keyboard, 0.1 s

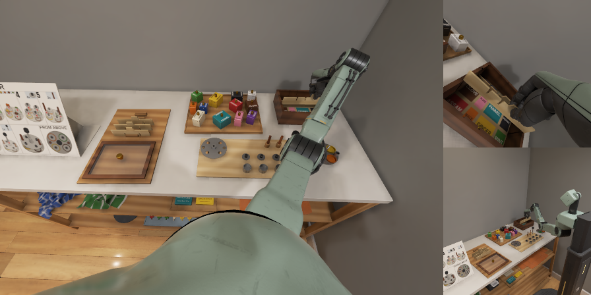R 438 487 680, 20 98 8, 0 -8 100, 0, tips 19 47 148, 30 64 150, 8 63 150, -13 43 78. Base. Head 11 53. Camera 623, 0 80 60, 100 0 0

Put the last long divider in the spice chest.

> f1
